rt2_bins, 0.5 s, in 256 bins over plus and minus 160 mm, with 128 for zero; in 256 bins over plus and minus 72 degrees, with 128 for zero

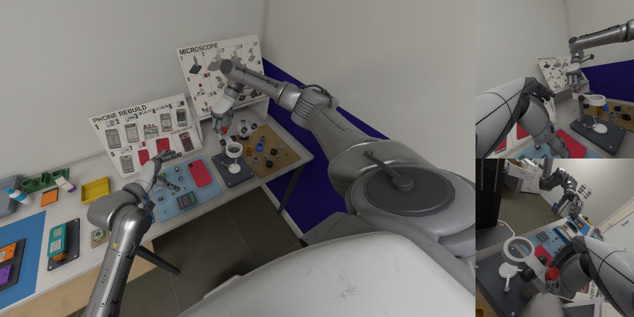R 697 -286 204, 1 1 -100, -27 96 0, 26, tips 15 30 134, 25 70 135, 7 74 134, -11 44 69. L 553 -30 222, 19 -66 -73, -80 33 -50, 104, tips 9 10 133, 25 -112 135, 7 -113 135, -11 -113 131. Base. Head -29 50. Camera 126 -37 741, 56 -31 -77, -49 -87 0

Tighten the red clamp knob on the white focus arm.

0 127 128 127 128 128 25 232 128 134 127 127 123 126 128 124 126 128 129 125 127 127 128 128 128 128 0 128 128 128 128 128 128 128 128 128 128 128 128 128 128 128 128 128
